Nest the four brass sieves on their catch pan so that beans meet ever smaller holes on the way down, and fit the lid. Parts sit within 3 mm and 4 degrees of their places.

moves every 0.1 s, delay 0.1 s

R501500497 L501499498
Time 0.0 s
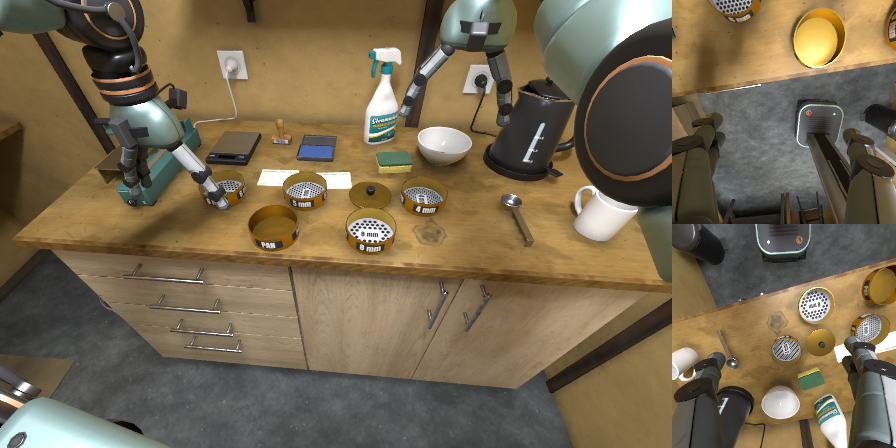C545 R547551363500600500404500528126t500425646i512574647m488574647e553516287 L440572338500600500596500472126t500575645i512426647m488426647e405487271

R501498497e500501501 L501498498
R501494497e500497501 L500494499e502495502
R501489497e500492501 L500489499e501490502
R501485497e500487501 L500484498e501485502
R501480497e501484502 L501479498e502480501
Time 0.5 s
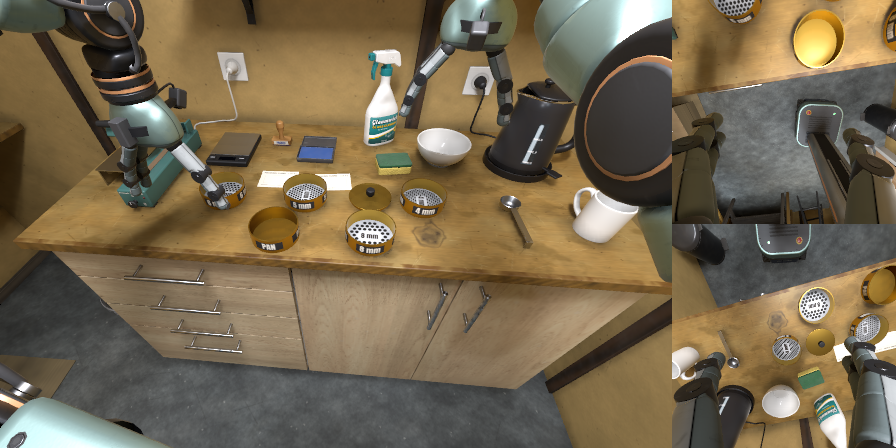C545 R547550363500600499404500528126t500425646i512574647m488574647e553516287 L440572338500600500596500472126t500575645i512426647m488426647e405487271

R501476497e502489505 L501475498e503477501
R501472498e502488505 L501471499e504476500
R501474498e501483503 L501473499e503476500
R501474497e500478501 L501474499e502476501
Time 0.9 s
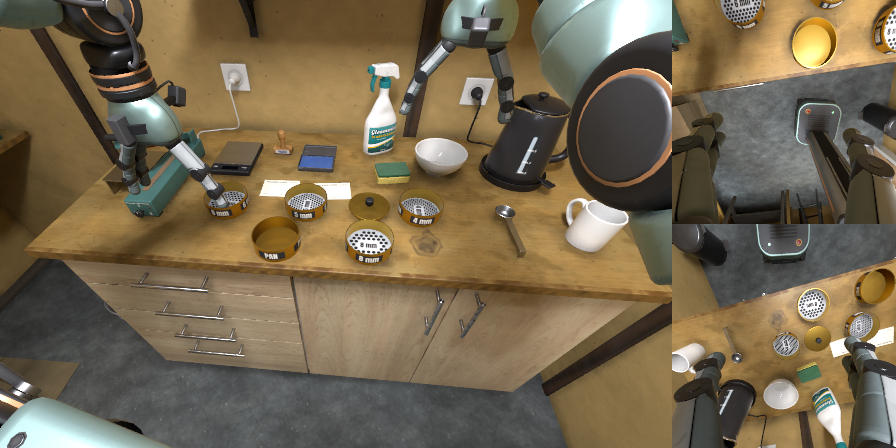C545 R547549363500600500404500528126t500425646i512574647m488574647e553517288 L440570338500600500596500472126t500575645i512426647m488426647e406485270

R501477497e500478501 L500476498e501477502
R500476497e500478500 L500475498e502477501
R501476497e500478501 L501475498e502476501
R501475497e500478500 L501475498e503476502
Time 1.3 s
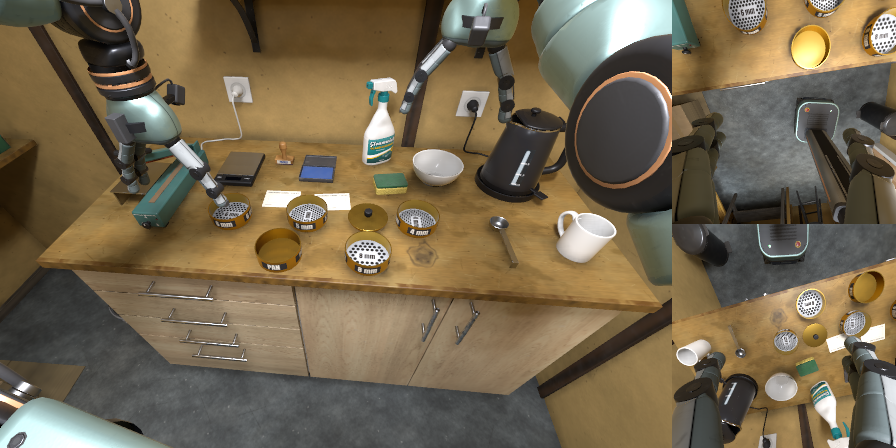C545 R547549363500600500404500528126t500425646i512574647m488574647e553519288 L440571338500600500596500472126t500575645i512426647m488426647e405487270

R501477497e501479501 L501476498e502477502
R501477497e500479501 L501477499e502477502
R501475497e500478500 L501475499e502477502
R501474497e500477500 L500474499e502476501
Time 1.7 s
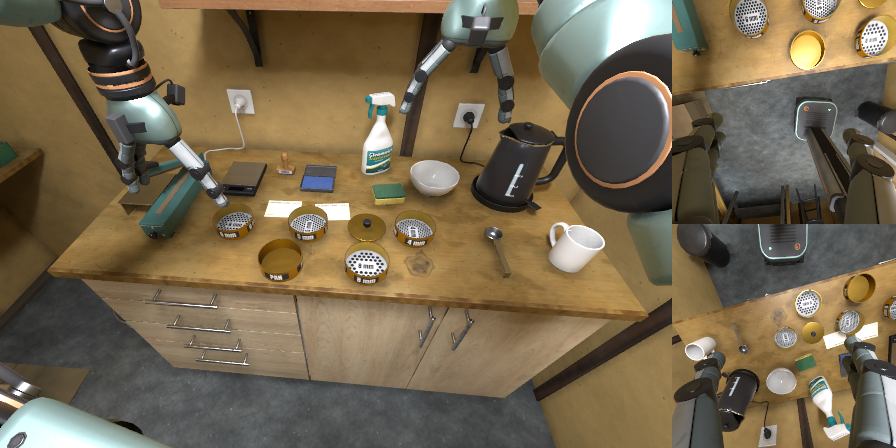C545 R547549363500600500404500528126t500425646i512574647m488574647e553519288 L440571338500600500596500472126t500575645i512426647m488426647e405487271

R501476497e501479501 L500475498e502476501
R501476497e501479501 L501475498e502476502
R501476497e500479501 L501475498e503476501
R501476497e500478501 L501475498e502476502
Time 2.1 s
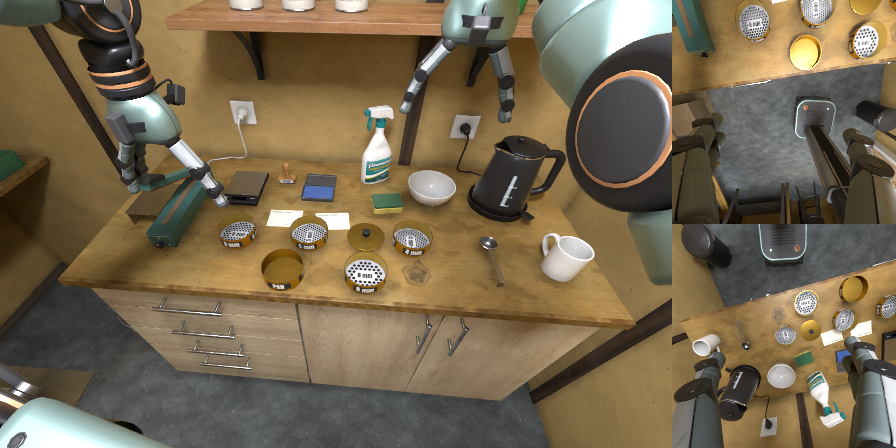C545 R547549363500600500404500528126t500425646i512574647m488574647e553518288 L440571338500600500596500472126t500575645i512426647m488426647e406487270

R501476497e500478501 L501475498e502476502
R501476497e500479501 L501476498e502477502
R501476497e500479501 L501476498e502476502
R501478497e500480501 L500478498e501477503
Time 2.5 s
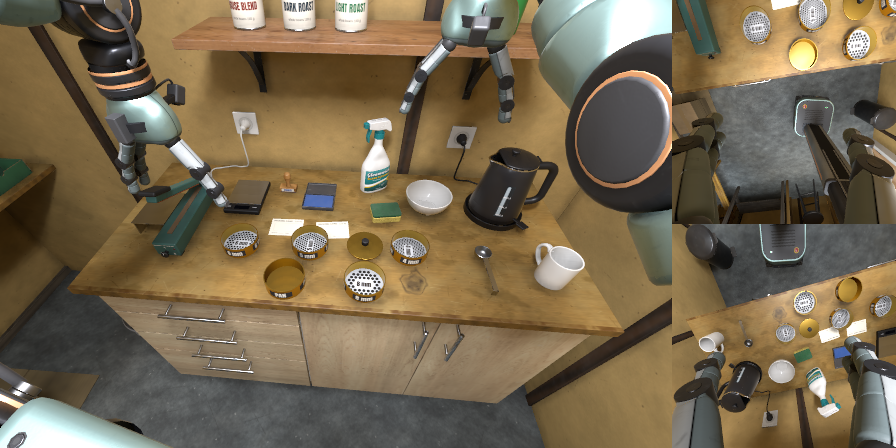C545 R547549363500600500404500528126t500425646i512574647m488574647e553519288 L440571338500600500596500472126t500575645i512426647m488426647e406487270

R501483497e499471497 L500482498e500479505
R501488497e499476496 L501487499e501484504
R501493496e500490499 L501493498
Re501501501
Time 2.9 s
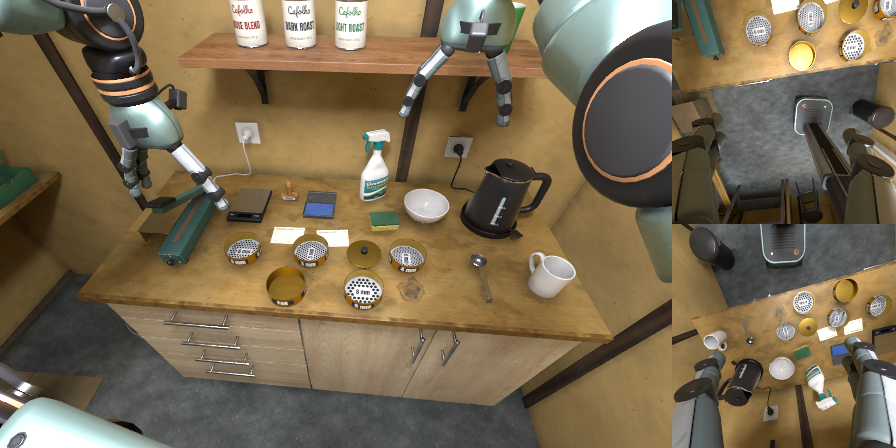C545 R547551363500600499404500528126t500425646i512574647m488574647e553516287 L440572338500600500596500472126t500575645i512426647m488426647e405487271

R501498497
hold
hold
hold
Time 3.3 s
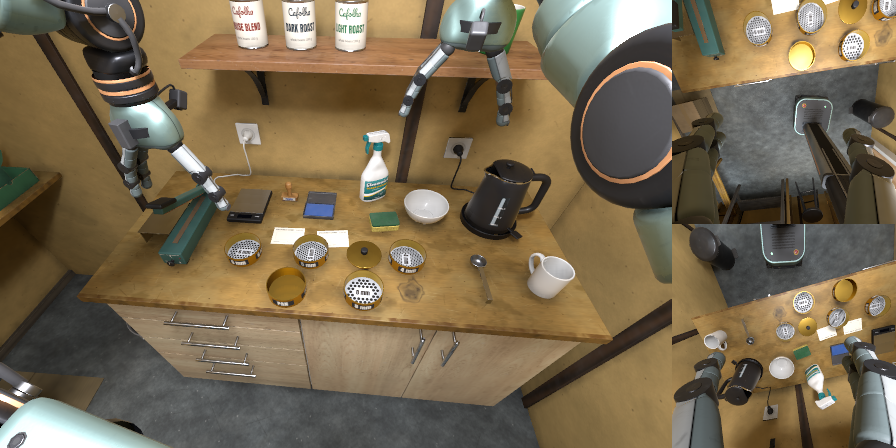C545 R547550363500600500404500528126t500425646i512574647m488574647e553517288 L440572338500600500596500472126t500575645i512426647m488426647e405487271

L500498498 B500502503
B500511512
B500524526
B500537540
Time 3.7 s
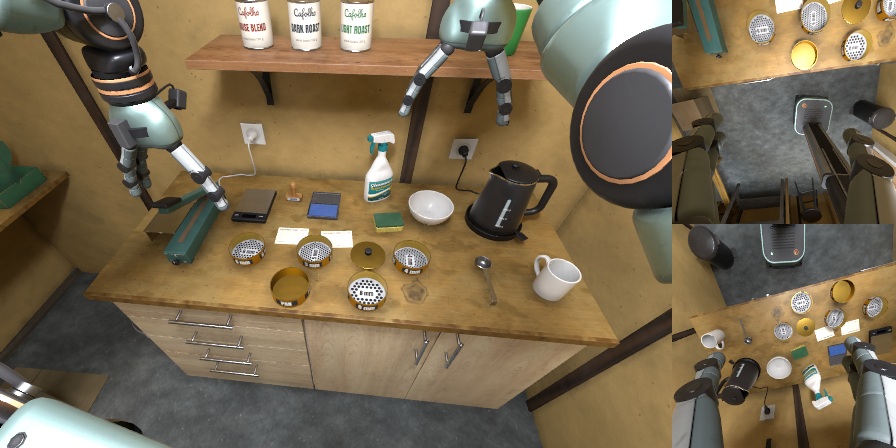C545 R546551363499600500404499528126t500425646i512574647m488574647e550517288 L439571338499600500596501472126t500575645i512426647m488426647e402487272

B500549553
B499557562
B498564570
B498565572
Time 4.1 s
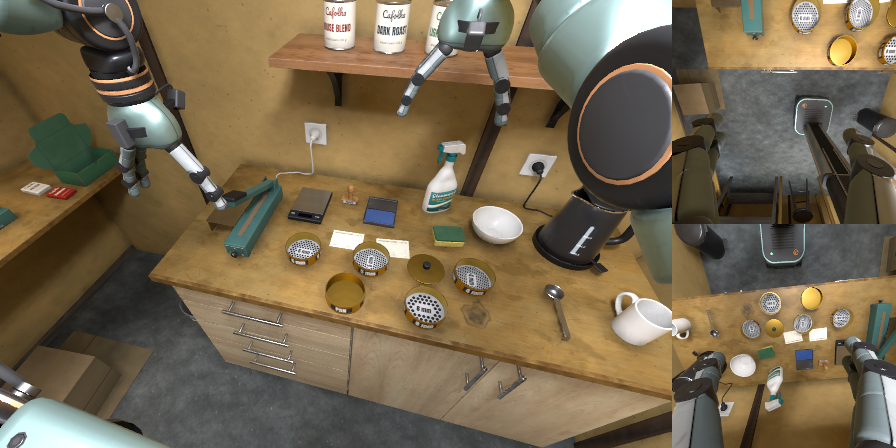C545 R546551363500600499404500527126t500425646i512574647m488574647e557517284 L439572338500600500596500472126t500575645i512426647m488426647e408488272

B498563570
B498559566
B498552559
B499543549
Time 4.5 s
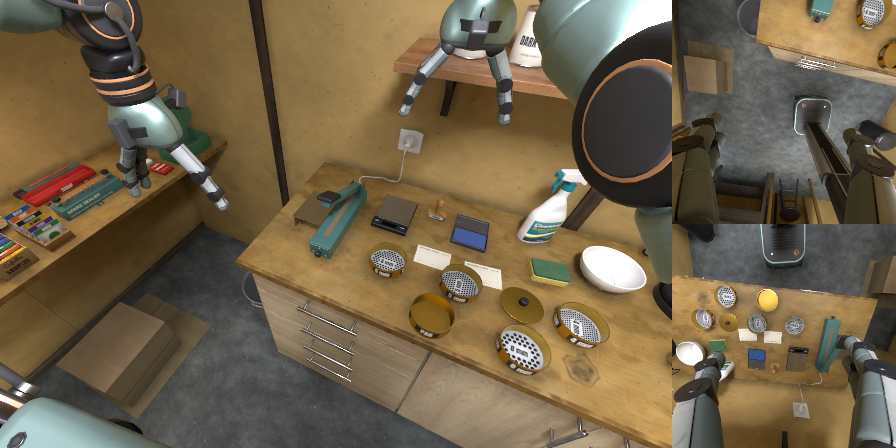C545 R547550363501600499404501527126t500425646i512574647m488574647e559517285 L441572337501600500596499472126t500575645i512426647m488426647e410487271

B500532537
B501519522
hold
hold
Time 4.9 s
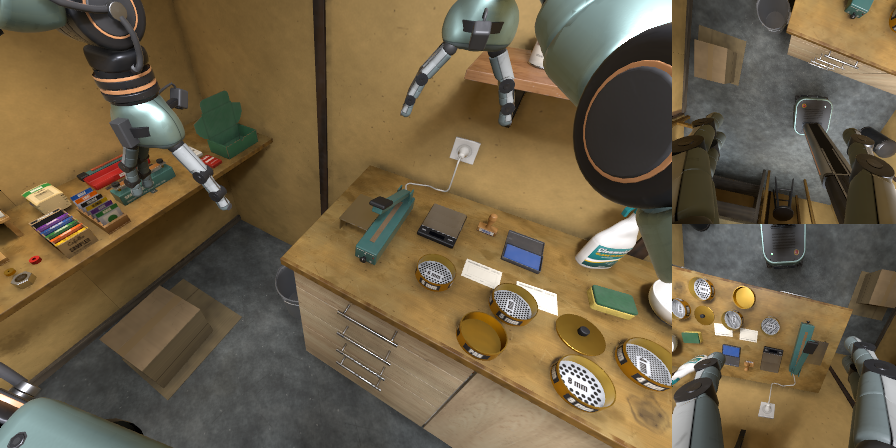C545 R548550363501600499404501527126t500425646i512574647m488574647e557517287 L442572338501600500596499472126t500575645i512426647m488426647e409486270

hold
hold
hold
hold
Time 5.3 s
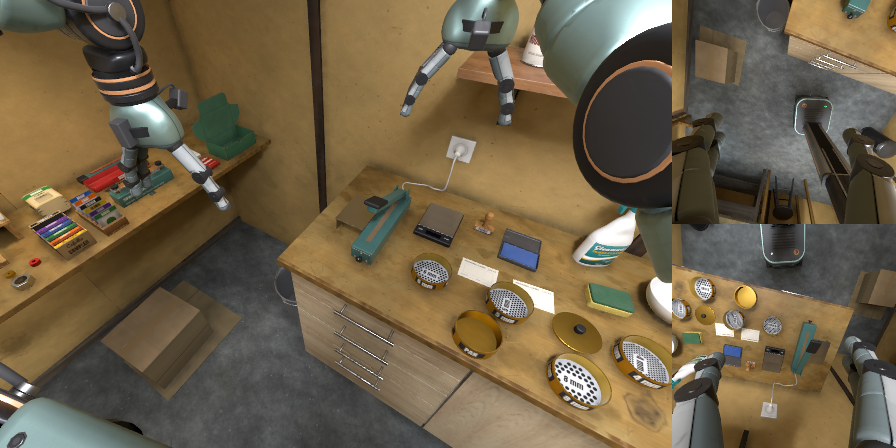C545 R547550363499600500404500528126t500425646i512574647m488574647e551517288 L440572338500600500596500472126t500575645i512426647m488426647e403487271

hold
hold
R505500496
hold
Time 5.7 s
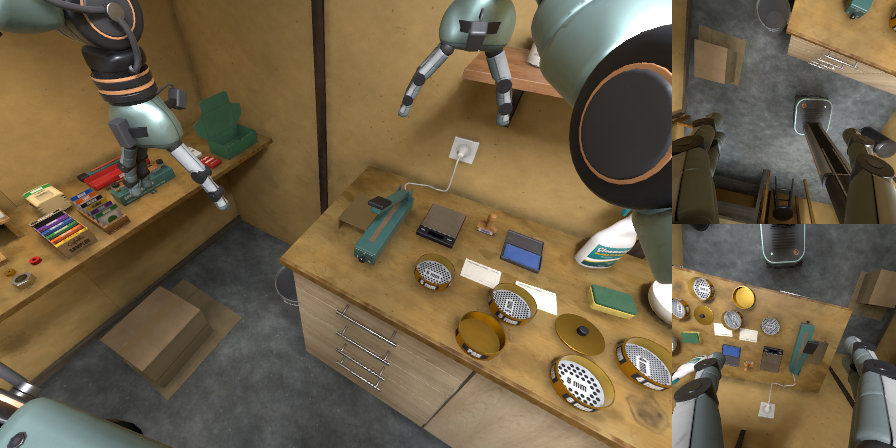C545 R547550363500600499404501527126t500425646i512574647m488574647e554517287 L441572338501600500596499472126t500575645i512426647m488426647e406487271

R503500496
R500501497
R500503499500502501500
R504506502501505503500
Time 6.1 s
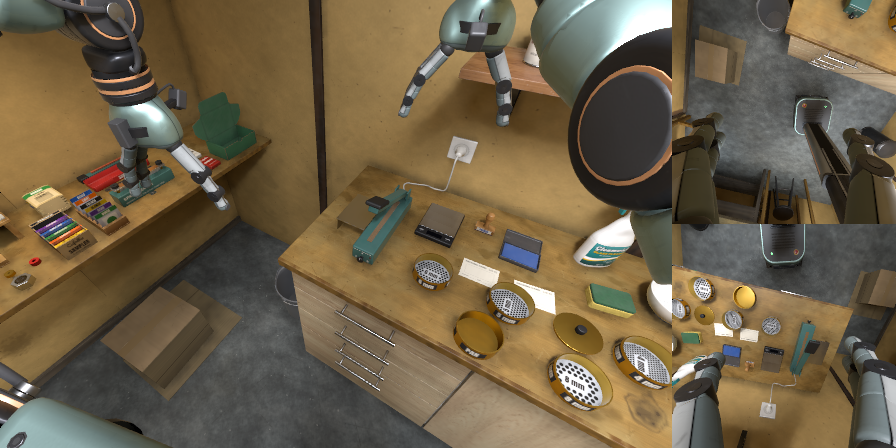C545 R546551363500600500404500528126t500425646i512574647m488574647e553518288 L440572338500600500596500472126t500575645i512426647m488426647e404487271

R511511505501508504500 L500499499
R517515507501511506500
R521521510501514508500
R525526512502517509500
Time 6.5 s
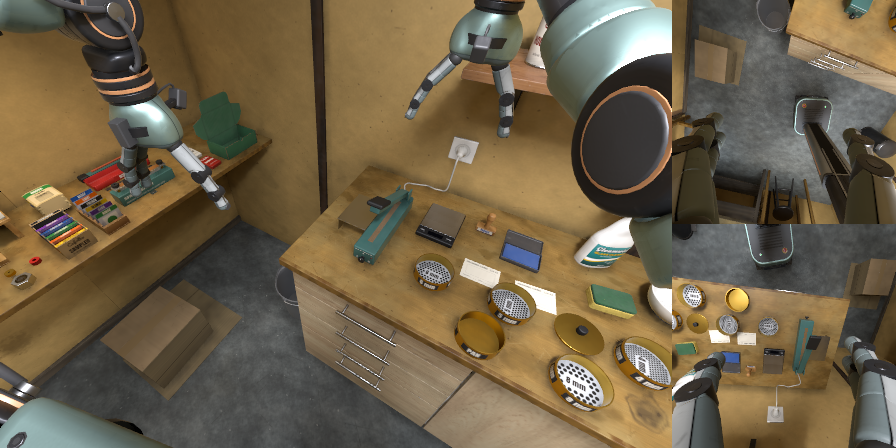C545 R551556367493600501409493540126t500425646i512574647m488574647e557521290 L440572338500600500596500472126t500575645i512426647m488426647e405487271

R528531514501520510500e523524506
R531534513501523510500e525529509
R535540513500526511500e528535505
R541545512500529512500e530537504
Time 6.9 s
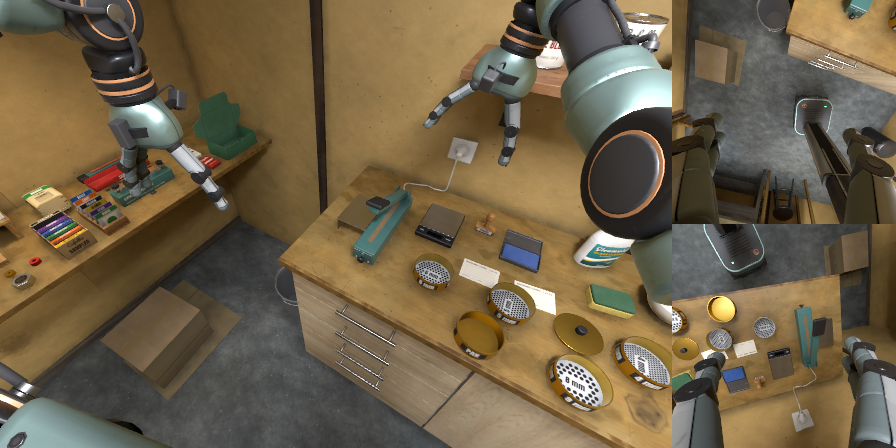C545 R562570374480598506427481565126t500425646i512574647m488574647e566531293 L440572338500600500596500472126t500575645i512426647m488426647e405487271

R547550510499532512500e532540500
R551553506499533512500
R556558501498536512500
R559561496497537512500
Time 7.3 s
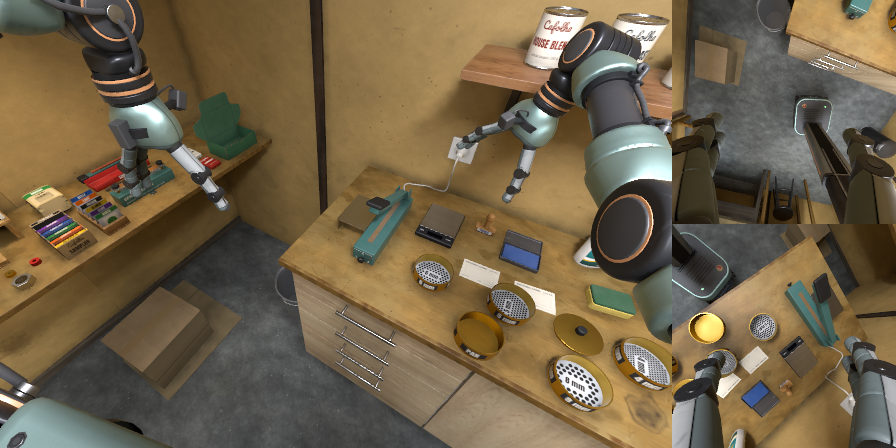C545 R582592379468593516468473591126t500425646i512574647m488574647e579549294 L440573338500600500596500472126t500575645i512426647m488426647e404487271

R561560490496538511500
R564562483496539511500
R565562477496540510500
R565559471496539509500
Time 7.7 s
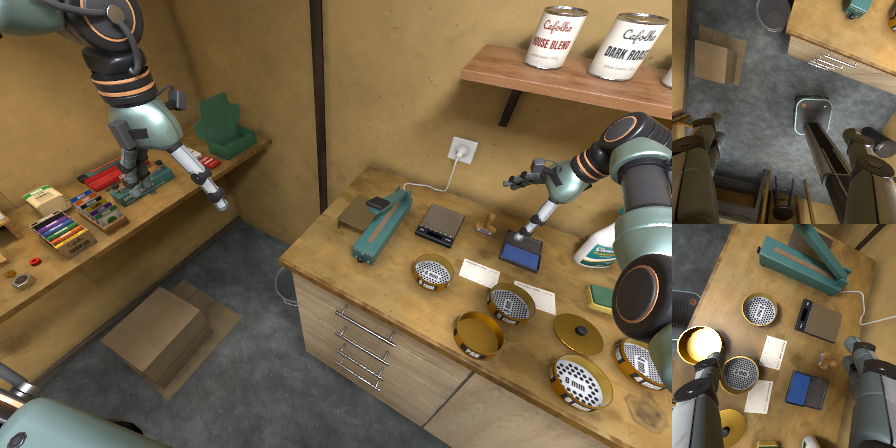C545 R607618376466589529525479594126t500425646i512574647m488574647e593569287 L440572338500600500596500472126t500575645i512426647m488426647e404488271

R565556464495538508500
R563551459496537506500
R561547455496536505500
R558542453497535505500
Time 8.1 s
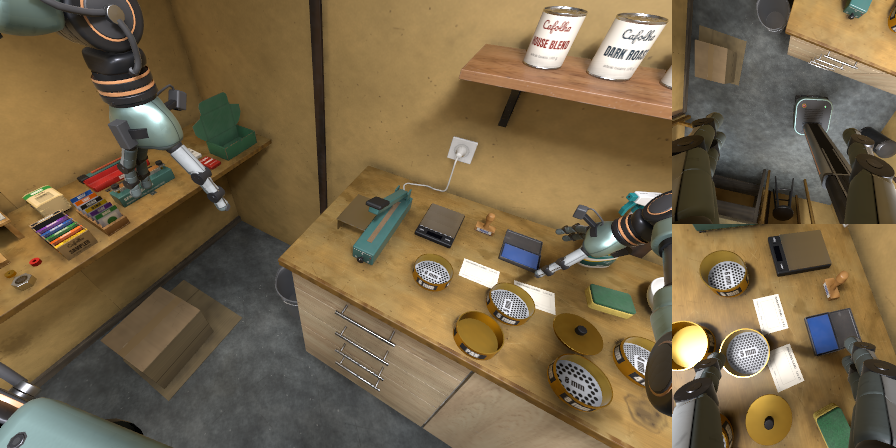C545 R638644360477589540577491563126t500425646i512574647m488574647e607590270 L440572338500600500596500472126t500575645i512426647m488426647e404488271

R555536451498533504500
R549529451499530503500
R544523452499527502500
R540519454499525502500
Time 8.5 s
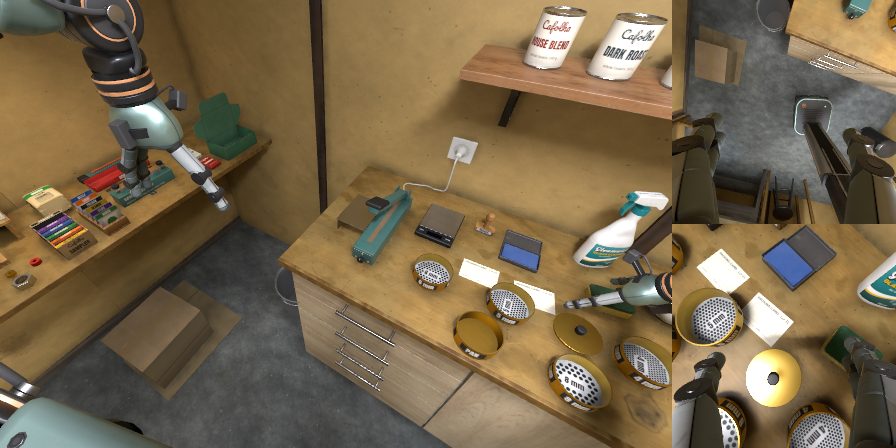C545 R658656343490589545596496528126t500425646i512574647m488574647e613598257 L440572338500600500596500472126t500575645i512426647m488426647e404488271

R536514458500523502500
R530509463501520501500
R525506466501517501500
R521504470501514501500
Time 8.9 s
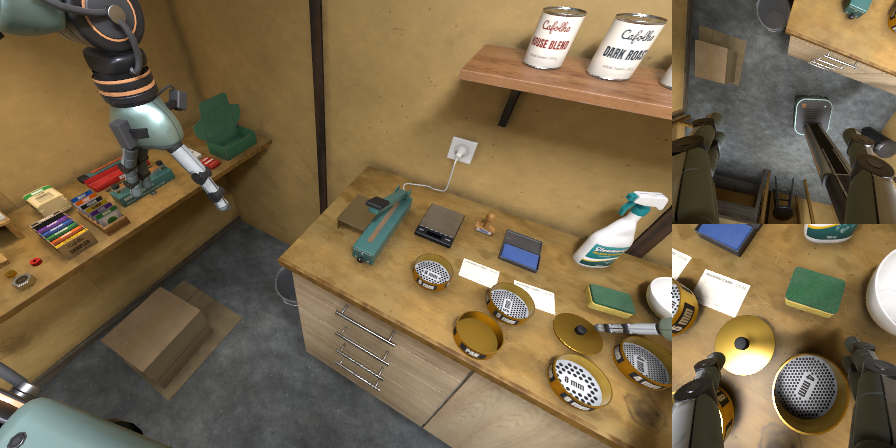C545 R673662327503589546600499497126t500425646i512574647m488574647e618602242 L440572338500600500596500472126t500575645i512426647m488426647e404488272

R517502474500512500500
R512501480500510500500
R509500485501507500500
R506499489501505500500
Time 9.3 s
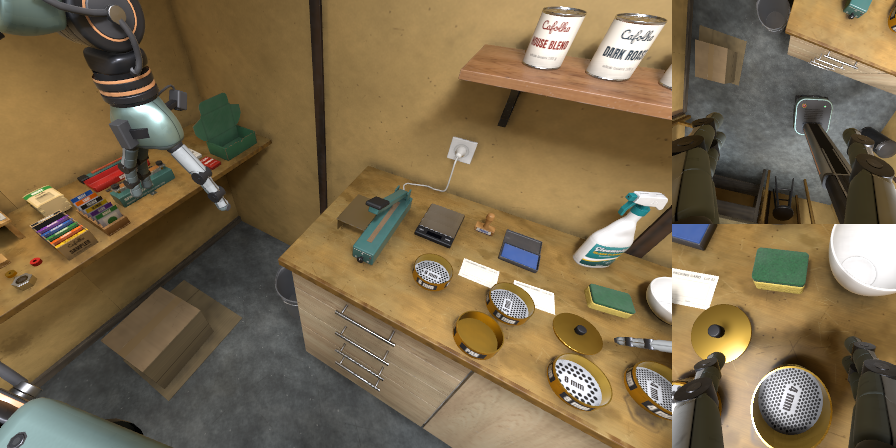C545 R680663317509588546598500481126t500425646i512574647m488574647e621603232 L440572338500600500596500472126t500575645i512426647m488426647e404488272

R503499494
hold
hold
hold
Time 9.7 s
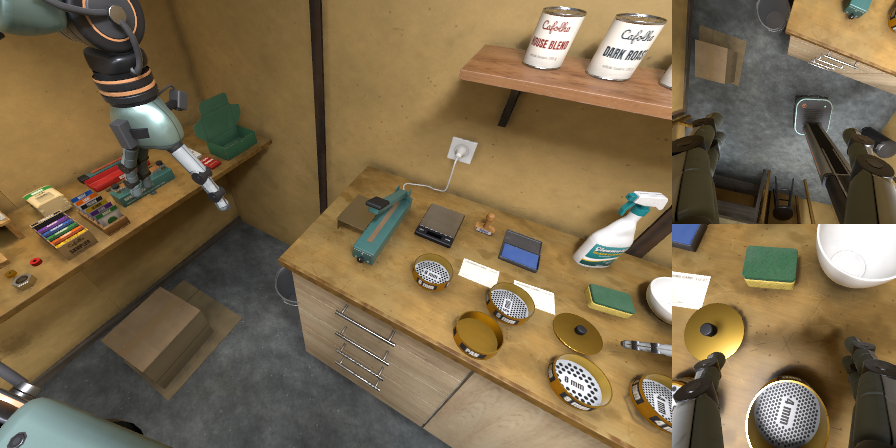C545 R681663315511588546597500478126t500425646i512574647m488574647e622602229 L440572338500600500596500472126t500575645i512426647m488426647e404487272

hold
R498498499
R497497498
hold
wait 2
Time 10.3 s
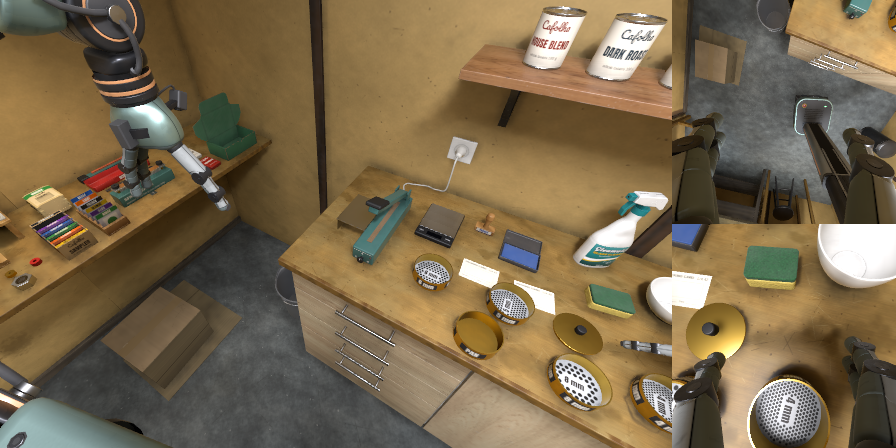C545 R681663315511588546597500478126t500425646i512574647m488574647e622602229 L440572338500600500596500472126t500575645i512426647m488426647e404487272

R497498488498497501500
R495498476495494501500
R493498463493492501500
R492498458492491502500
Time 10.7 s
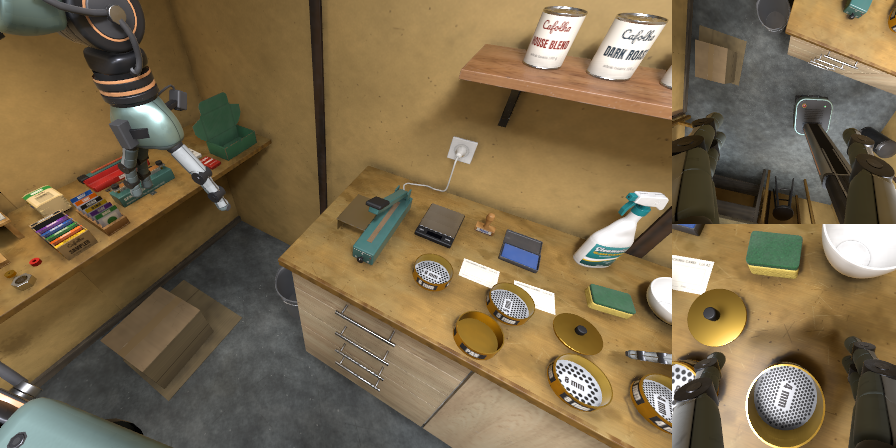C545 R680662308508590542599500483126t500425646i512574647m488574647e623602225 L440572338500600500596500472126t500575645i512426647m488426647e404487271

R492498462493491502500
R494498472495493501500
R496499485497496500500
R498499495
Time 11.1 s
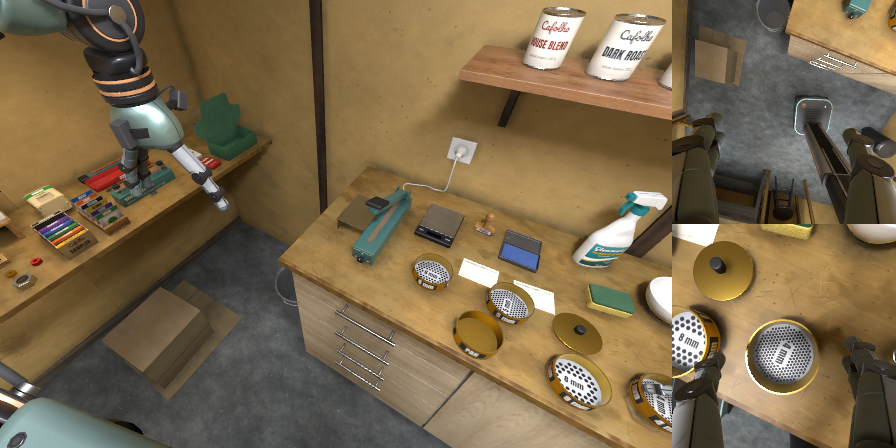C545 R677662295502594534600500494126t500425646i512574647m488574647e627598214 L440572338500600500596500472126t500575645i512426647m488426647e404488272

hold
hold
R500517498t500504500i500496500m500496500
R500534497t500512500i500488500m500488500
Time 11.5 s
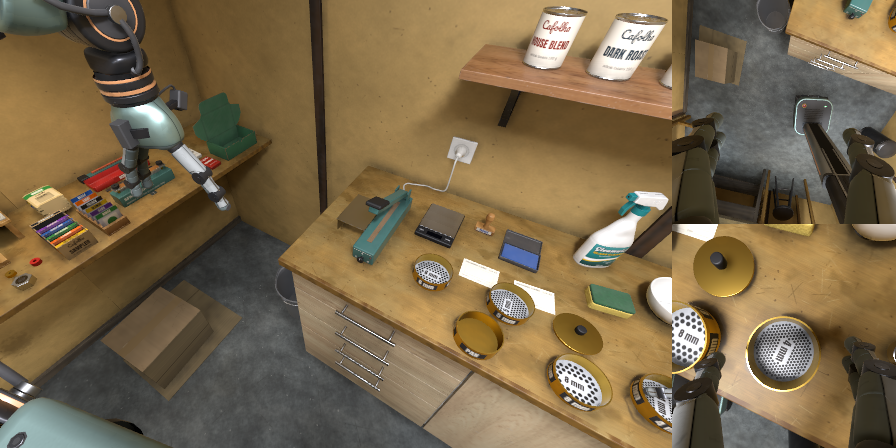C545 R677665294502594534600500494126t500426646i512573647m488573647e626598213 L440572338500600500596500472126t500575645i512426647m488426647e404487272

R498537498
R499526500t500510499i500489499m500489499
R499513500t500506500i500490500m500490500
Rt500498501i500501500m500501500
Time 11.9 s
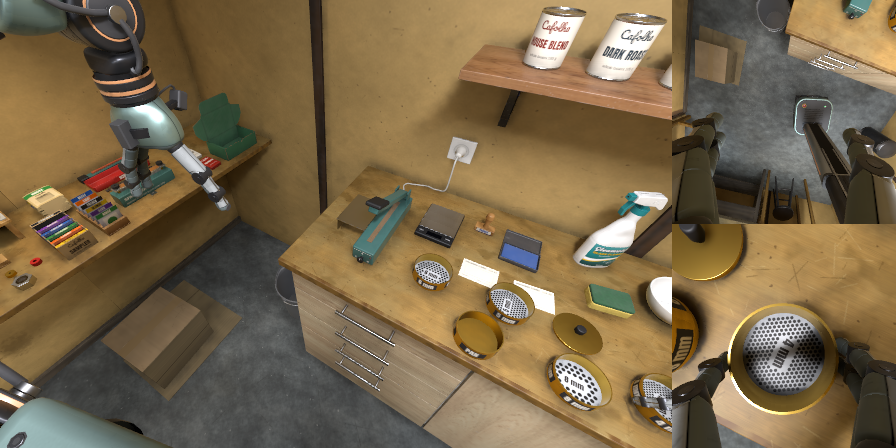C545 R677677294501594534600500494106t500437645i512560647m488560647e623603217 L440572338500600500596500472126t500575645i512426647m488426647e404487272

Rt500501502i500500501m500499501
Rt500508503i500497502m500496502
R499498499t500513501i500490501m500490501
R499494499
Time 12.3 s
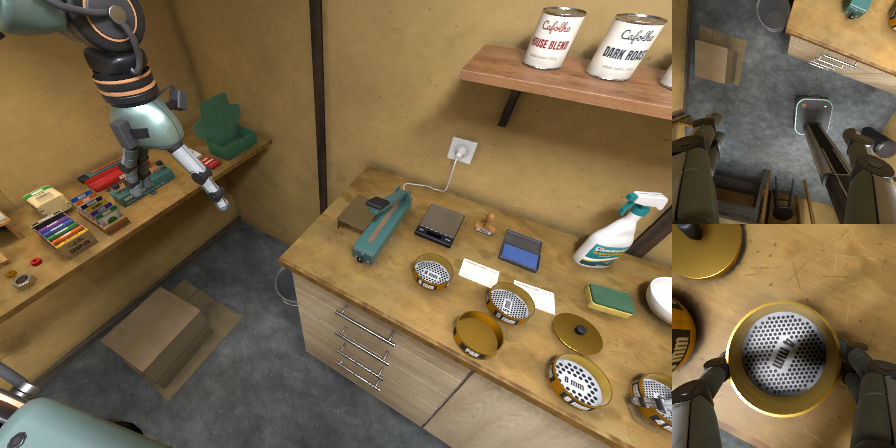C545 R677677294502594534600500494105t500438647i512560647m488560647e623603218 L440572338500600500596500472126t500575645i512426647m488426647e404487272

R498484500t500509500i500490500m500490500
R494473502
R481467507m500491501
R467465513t500511502i500492501m500492501
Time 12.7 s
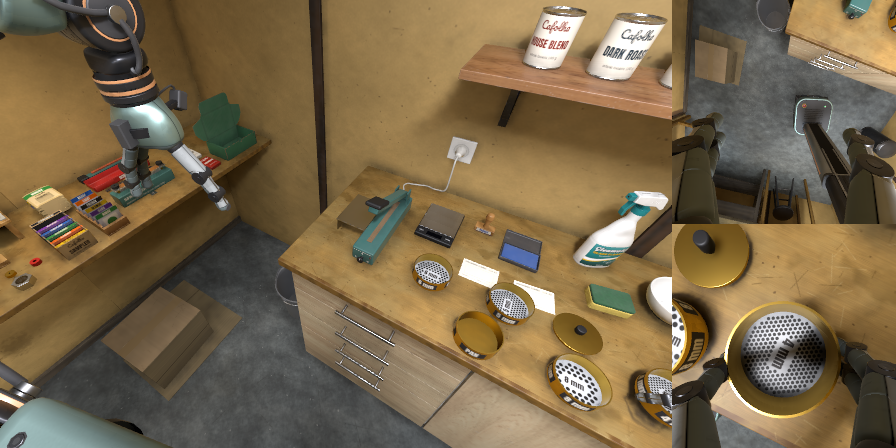C545 R675670295502594534600500494103t500438646i512558647m488558647e624601215 L440572338500600500596500472126t500575645i512426647m488426647e404487272

R457472517
R452479520
R450487521
R449490522
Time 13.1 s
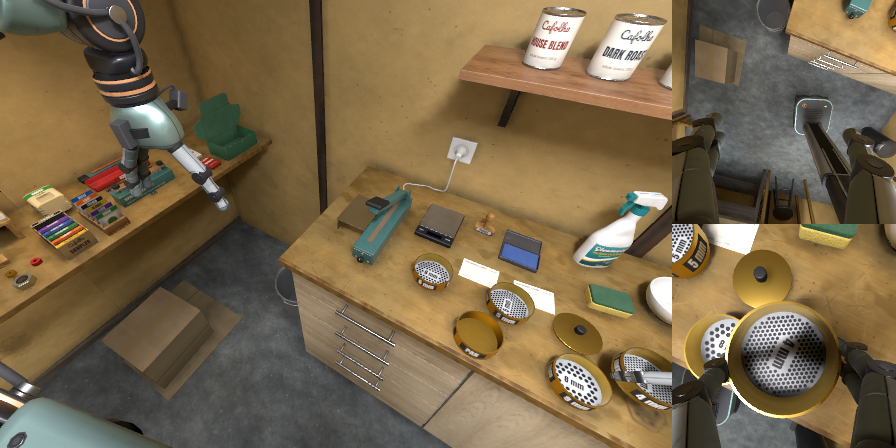C545 R658660302502594534600499494103t500438646i512558647m488558647e624601210 L440572338500600500596500472126t500575645i512426647m488426647e405487272

R449493522
R449494522
R448497521
R448498521
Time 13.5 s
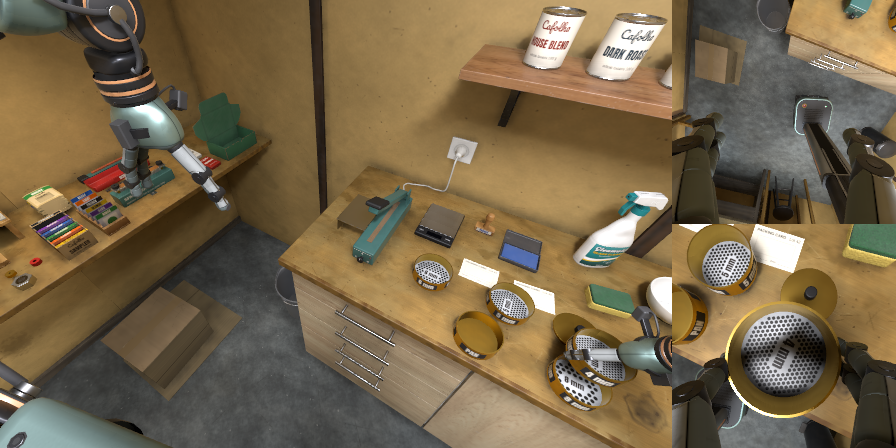C545 R637658311502594534600500494103t500438646i512558647m488558647e616610214 L440572338500600500596500472126t500575645i512426647m488426647e404487272

R449499521
R449501521
R449503522
R449503522
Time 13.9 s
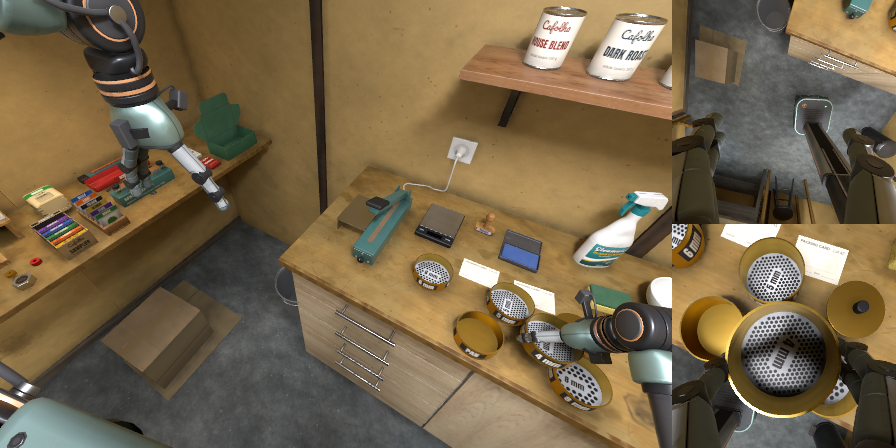C545 R616658320502594534600500494103t500438646i512558647m488558647e600622224 L440572338500600500596500472126t500575645i512426647m488426647e405487272

R449505521
R452507520
R460509516
R470509511
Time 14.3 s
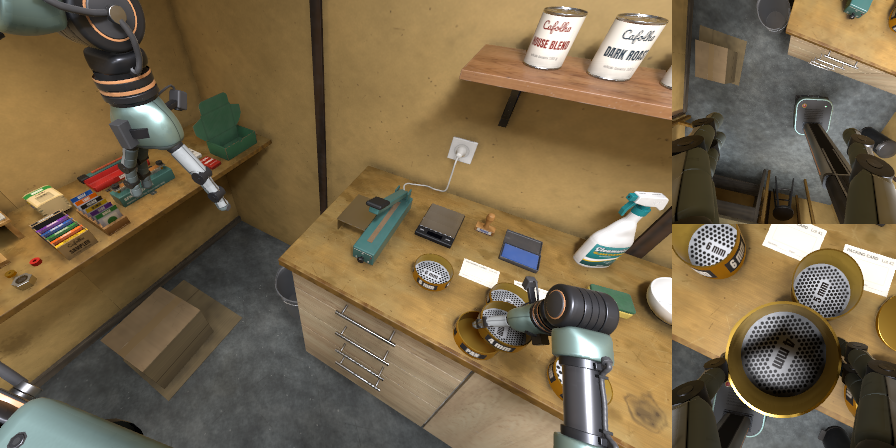C545 R595661329502594534600500494103t500438646i512558647m488558647e577629235 L440572338500600500596500472126t500575645i512426647m488426647e405487272

R485505505
R495502501
hold
hold
